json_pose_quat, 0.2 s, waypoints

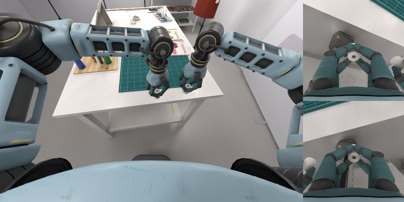R 443 -174 185, 0 0 -100, -9 -100 0, 0, tips 19 -6 130, 19 8 131, -19 10 130, -19 -7 130. L 412 -26 185, 0 -1 -100, 48 -87 1, 0, tips 19 7 131, 19 -7 131, -19 -9 130, -19 10 131. Base. Head 0 57. Camera 123 -2 559, 54 0 -84, 0 -100 0
{"right": {"position": [0.443, -0.174, 0.185], "rotation": [0.001, -0.999, 0.045, -0.001], "gripper": 0.000, "thumb": [0.019, -0.006, 0.130], "index": [0.019, 0.008, 0.131], "middle": [-0.019, 0.010, 0.130], "ring": [-0.019, -0.007, 0.130]}, "left": {"position": [0.412, -0.026, 0.185], "rotation": [0.004, 0.968, 0.250, 0.001], "gripper": 0.000, "thumb": [0.019, 0.007, 0.131], "index": [0.019, -0.007, 0.131], "middle": [-0.019, -0.009, 0.130], "ring": [-0.019, 0.010, 0.131]}, "base": [0.000, 0.000, 0.000], "head": [0.001, 1.000]}

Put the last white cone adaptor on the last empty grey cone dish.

{"right": {"position": [0.443, -0.172, 0.185], "rotation": [0.000, -0.999, 0.043, -0.001], "thumb": [0.019, -0.002, 0.128], "index": [0.019, 0.001, 0.128], "middle": [-0.019, 0.004, 0.128], "ring": [-0.019, -0.001, 0.127]}, "left": {"position": [0.412, -0.025, 0.185], "thumb": [0.018, 0.003, 0.129], "index": [0.019, -0.001, 0.128], "middle": [-0.019, -0.005, 0.128], "ring": [-0.019, 0.005, 0.129]}, "base": [0.019, -0.109, 0.085], "head": [0.004, 0.999]}
